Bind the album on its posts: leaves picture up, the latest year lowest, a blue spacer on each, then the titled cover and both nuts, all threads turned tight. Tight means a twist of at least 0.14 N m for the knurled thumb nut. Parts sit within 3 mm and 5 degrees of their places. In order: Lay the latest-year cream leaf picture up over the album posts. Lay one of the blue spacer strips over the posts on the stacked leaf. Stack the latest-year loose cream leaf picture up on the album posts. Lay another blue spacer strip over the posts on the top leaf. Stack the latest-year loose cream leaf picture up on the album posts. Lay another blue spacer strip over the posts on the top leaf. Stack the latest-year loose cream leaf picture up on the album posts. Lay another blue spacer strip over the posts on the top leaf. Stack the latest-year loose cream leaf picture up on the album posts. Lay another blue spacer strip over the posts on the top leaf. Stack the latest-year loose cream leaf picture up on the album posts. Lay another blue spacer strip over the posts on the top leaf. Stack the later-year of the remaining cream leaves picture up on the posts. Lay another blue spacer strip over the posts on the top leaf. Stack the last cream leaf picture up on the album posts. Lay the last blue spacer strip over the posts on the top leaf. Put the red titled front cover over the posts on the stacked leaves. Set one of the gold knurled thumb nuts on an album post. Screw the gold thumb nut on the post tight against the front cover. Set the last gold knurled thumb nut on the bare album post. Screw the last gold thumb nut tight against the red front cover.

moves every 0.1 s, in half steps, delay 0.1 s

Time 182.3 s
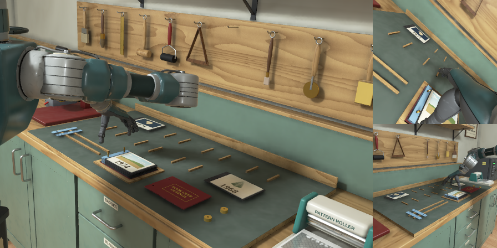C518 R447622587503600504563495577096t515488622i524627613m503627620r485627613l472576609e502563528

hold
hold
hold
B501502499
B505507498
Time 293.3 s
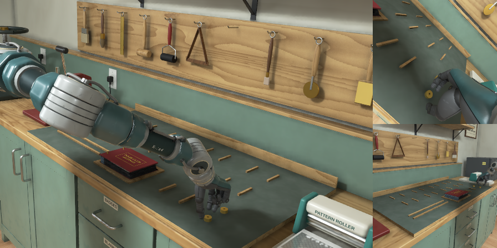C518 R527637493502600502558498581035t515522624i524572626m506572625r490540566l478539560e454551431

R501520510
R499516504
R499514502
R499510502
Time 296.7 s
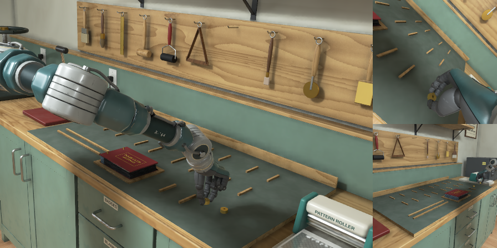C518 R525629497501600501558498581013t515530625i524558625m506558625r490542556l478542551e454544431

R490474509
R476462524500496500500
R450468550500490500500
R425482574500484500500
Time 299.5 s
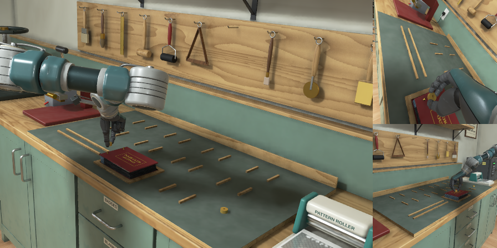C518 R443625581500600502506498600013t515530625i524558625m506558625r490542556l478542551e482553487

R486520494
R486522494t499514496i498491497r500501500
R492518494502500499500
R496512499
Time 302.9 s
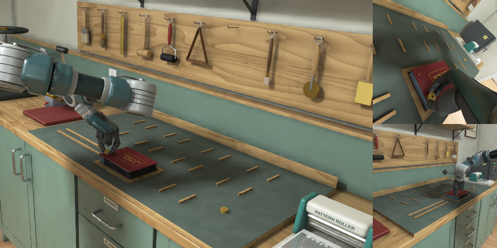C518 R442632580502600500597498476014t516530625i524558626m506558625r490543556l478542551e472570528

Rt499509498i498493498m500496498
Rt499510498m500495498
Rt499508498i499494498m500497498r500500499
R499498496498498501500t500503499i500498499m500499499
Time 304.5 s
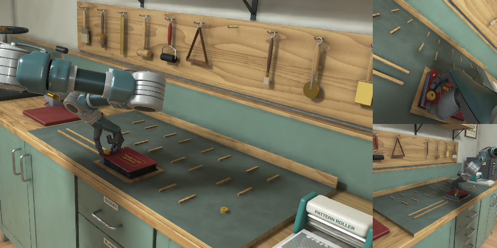C518 R442632579502600501573498569032t515523624i524570625m506570625r490541564l479539558e481558505

R498498499502404499500r500499501l500500501
R498498499502406501500r500499501l500500501
R497500497501410502500
R500498500501420502500
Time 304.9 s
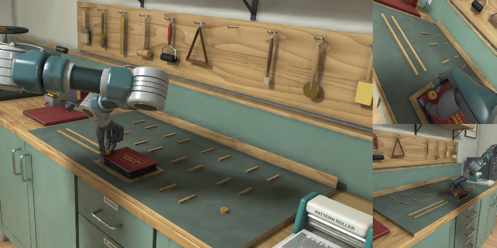C518 R442632579501600501522498597032t515523624i524570625m506570625r490541565l479539559e482555492

R501498502502432501500
R500498500502440499500e501486496
R500500500502442499500
R500500500500442500500
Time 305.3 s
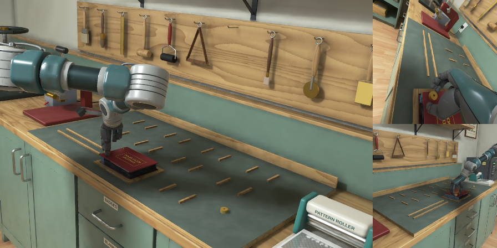C518 R442632579500600502468498595032t515523624i524570625m506570625r490540566l479539559e482551488

R499500498500442500500
R498500499499438498500
R498500499499430498500
R496500499500422500500
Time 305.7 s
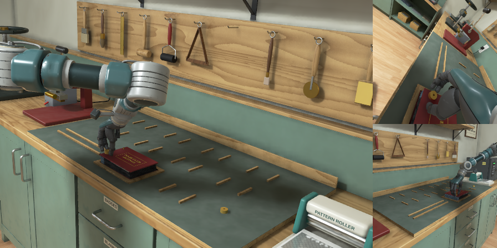C518 R442632579499600501432499573032t515523624i524570625m506570625r490540566l479539559e482552493

R496498499501412502500
R497498497500406500500
R498498499500404500500e490510582
R498500499498404501500
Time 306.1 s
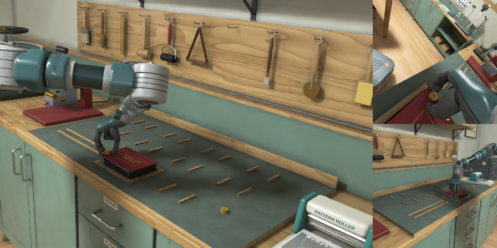C518 R442632579498600501404498528032t515523624i524570625m506570625r490540566l479539559e482554502

R499498498498404499500
R499498498499404498500e478504581
R499498498499404498500
R499500498499408498500
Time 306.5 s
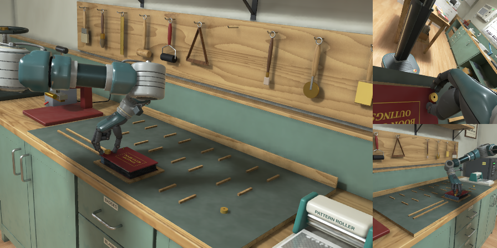C518 R442632579498600500411498455032t515523624i524570625m506570625r490540566l479539559e477555523

R499500498499430498500
R499500498499456498500e485496535
R499498498499480498500
hold
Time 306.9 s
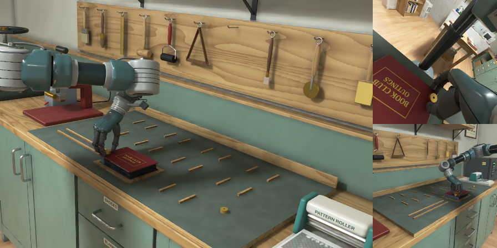C518 R442632579498600499437498423032t515523624i524570625m506570625r490540566l479539559e474555529

hold
R498500499
Rt500503500i500497500m500498500
R497500505500504500500t500508500i500492500m500492500
R495500512500508500500t500504500i500496500m500497500
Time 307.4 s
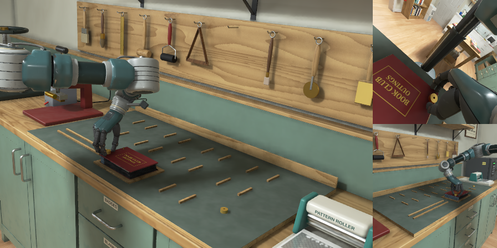C518 R442632579499600499439498421028t515525624i524568625m506568625r490540566l479539559e474555530

R496500509500512500500t500505499i499498499m500498499r500500499l500500499
R497500503500518500500t500501500i499498500m500498500r500500501l501500500
R499500498500528500500t500503500i500496500m500496500r500500501
R499500498502542499500m500496501l500500501
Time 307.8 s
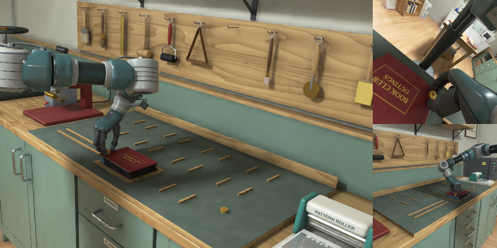C518 R441632581499600498431498428019t515530624i523564625m506564625r490540566l479539559e474555529

R499500498502570499500t500503500i500502500m500502500
R499500498502596499500t500499500i500499500m500499500e528498423
R499500496502610501500t501504499i499496499m500496499r500500499l500501499
R498498494502614501500t501509497i499493498m500494498r500500497l501500497e526484401
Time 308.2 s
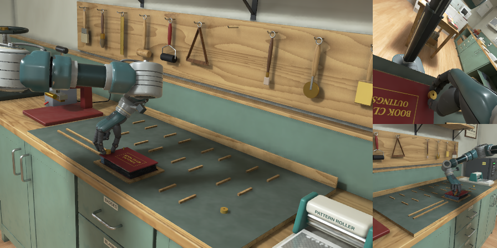C518 R442632581499600499407499463017t515532624i524564626m506564625r490540566l478539560e478556520

R498498494502614499500t501513496i498492498m500493497l501501497
R497496497502610499500i499493498m500493497r500500497
R497496497502598501500t502512497r500500497l501500497
R497496497502584501500r500500497l500500498
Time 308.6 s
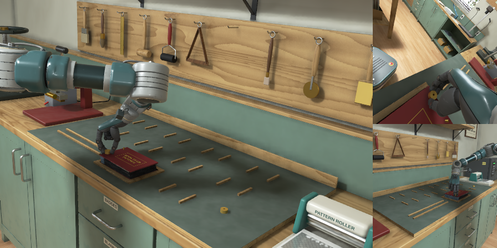C518 R442632580499600500408499540014t514533624i524562625m506563625r490540563l479540557e482553500

R497496497502574499500m499492497r500500497l500500498
R495496497502566499500r500500497l500500498
R493496498502560499500
R493496498501558502500t503512496r500501497l500501498
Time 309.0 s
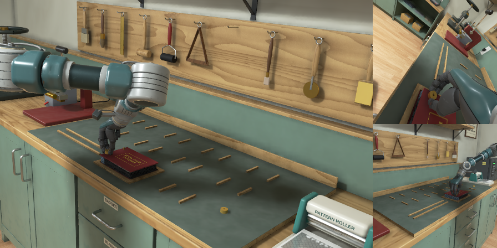C518 R442633580499600502447498585014t514533624i524562625m506562625r490540559l479540553e482552489

R493496498501558502500
R493496498500560500500
R493496498500562500500r499501499l500501499
R493496498500564500500
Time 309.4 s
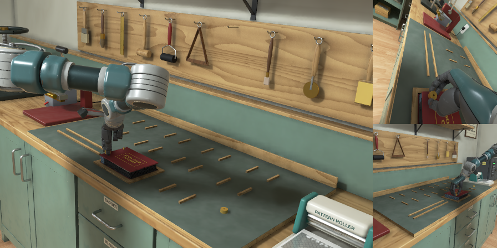C518 R442633580500600502485498599014t514533624i524561625m506562626r490541557l478541552e482553488

R493496498500574500500
R493496498500590500500r500502499e500516556
R494496500500604500500
R494496500499610498500
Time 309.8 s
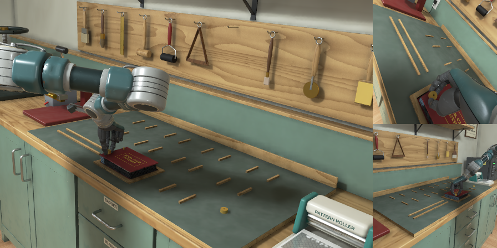C518 R442632580500600502539498592013t515534623i524561625m505563626r490543556l478542551e482556498

R494498500499614498500
R496498499498616499500e471536617
R496498499498616499500
R496496501498614499500
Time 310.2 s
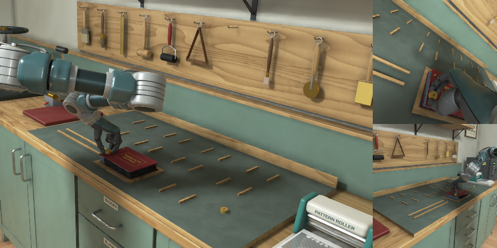C518 R441632580501600502593498537013t515534623i524561625m505563626r490543556l478542551e477564520

R496498499498602499500e466534568
R496496499498572499500
R497496497498540499500
R497496497498516501500
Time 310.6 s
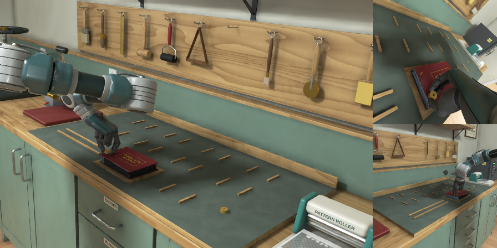C518 R441632580502600501597498477013t515534624i524561625m505563626r490543556l478542551e471569530

hold
Rt500511497m500492496
hold
Rt500507498i499496499m500495498
Rt500501500i500499500m500499500
R495496497500496500500t500499500i500501500m500501500
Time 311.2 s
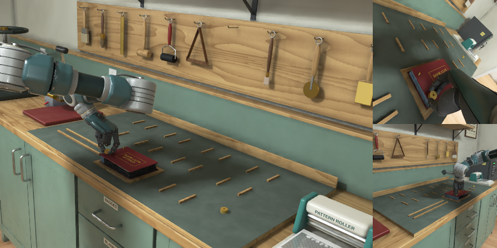C518 R441632580502600500596498473014t516533624i524562625m506563626r490543556l478542551e471569530

R497496497500492500500t500499500i500501500m500501500
R497498497499484498500t500498500i500502500m500502500
R498498499499472498500t500498500i500502500m500503500
R498500499500456500500t500494500i499506500m500506500r500498502l500499501e515478479
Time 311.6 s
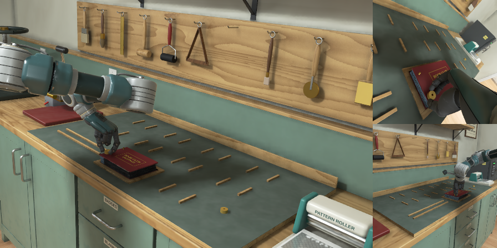C518 R441632580502600500599498484020t516531624i525565626m506566626r490543556l478542551e472569529

R499498496500432500500t500494500r500499504l500499503
R499498496500414500500r500498507
R498498494500406500500m501500499l501499505
R499498496500404500500t500499500r500500504
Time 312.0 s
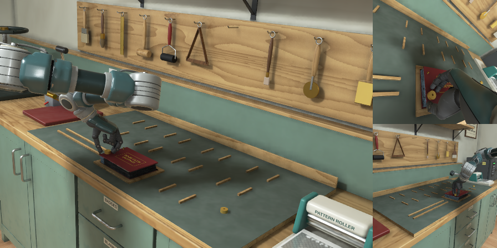C518 R441632580502600501595498530030t515525624i524570626m506570626r490541561l478540554e476564522

R499498496500404500500r500500502l500500503e528464400
R499498498500404500500r500500502l500500502
R498498499502404499500
R499498498502406501500r500499501
